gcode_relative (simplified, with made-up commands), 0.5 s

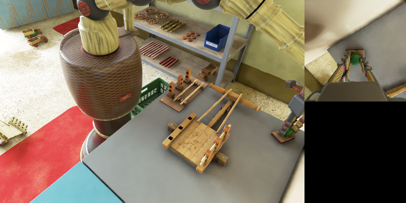R 771 360 38, 0 0 -100, -27 -96 0, 28. Base. Camera 856 -344 689, -56 43 -71, 61 79 0

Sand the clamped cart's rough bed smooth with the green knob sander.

G91 G1 X-0.9 Y-1.6 Z2.1 A0.0 B0.0 C0.0 S0.0
